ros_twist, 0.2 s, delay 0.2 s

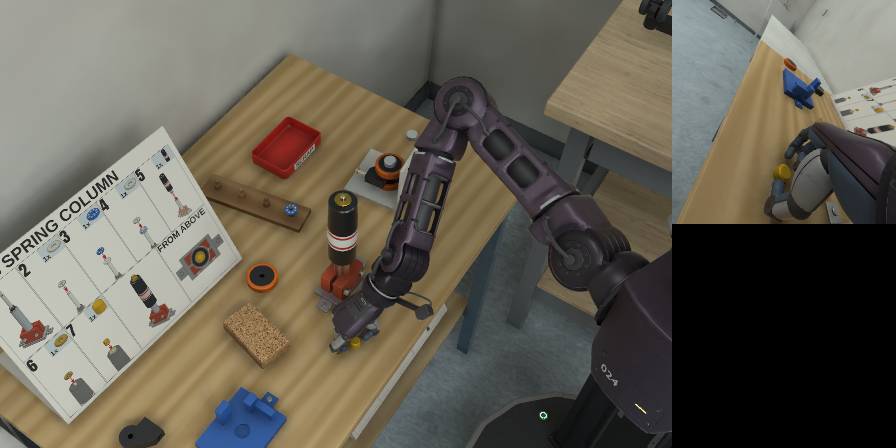R 347 -357 5, 0 0 -100, 100 -7 0, 18, tips 14 18 90, 14 61 92, 5 36 61, -9 35 53, -19 34 48. Base. Camera 752 194 1283, -33 -50 -80, -83 55 0

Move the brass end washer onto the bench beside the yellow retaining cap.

twist: {linear: {x: -0.006, y: -0.016, z: 0.188}, angular: {x: 0.00, y: 0.00, z: 0.00}}
gripper: {position: 0.017}
thumb: {thumb_x: 0.000, thumb_y: 0.000, thumb_z: 0.000}
index: {index_x: 0.000, index_y: 0.000, index_z: 0.000}
middle: {middle_x: 0.000, middle_y: 0.000, middle_z: 0.000}
ring: {ring_x: 0.000, ring_y: -0.005, ring_z: 0.004}
little: {little_x: 0.000, little_y: 0.000, little_z: 0.000}
cmd_vel: {linear: {x: 0.000, y: 0.000}, angular: {z: 0.00}}
